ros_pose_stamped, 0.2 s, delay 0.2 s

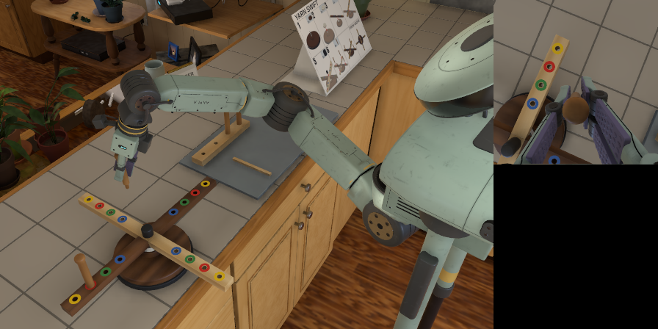R 780 325 154, 32 18 -93, 50 -87 0, 14. Base. Camera -13 738 869, 52 -56 -64, -75 -66 -3
pose: {position: {x: 0.7802, y: 0.3246, z: 0.1543}, orientation: {x: -0.949, y: -0.253, z: -0.183, w: 0.047}}
gripper: {position: 0.0145}
base: {forward: 0.0000, left: 0.0000, turn_left: 0.000}

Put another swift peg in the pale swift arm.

pose: {position: {x: 0.7812, y: 0.3814, z: 0.1534}, orientation: {x: -0.938, y: -0.290, z: -0.181, w: 0.056}}
gripper: {position: 0.0005}
